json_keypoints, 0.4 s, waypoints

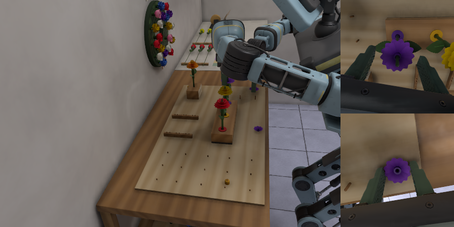R 353 -314 826, 0 -1 -100, 0 -100 1, 41. L 457 -99 977, 0 0 -100, 23 97 0, 69. Base. Camera 332 1062 1545, 28 -80 -53, -96 -26 -10
{"right": {"points": [353.6, -313.0, 946.0, 353.5, -283.1, 825.8, 353.4, -344.5, 826.2]}, "left": {"points": [457.6, -98.2, 1096.6, 467.6, -55.1, 976.4, 446.6, -142.1, 976.7]}, "base": [0.0, 0.0, 0.000]}

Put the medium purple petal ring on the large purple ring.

{"right": {"points": [353.6, -313.0, 957.0, 353.5, -283.3, 836.8, 353.4, -344.4, 837.2]}, "left": {"points": [457.6, -98.2, 1107.5, 467.8, -54.3, 987.4, 446.4, -142.8, 987.7]}, "base": [0.1, 0.0, 0.000]}
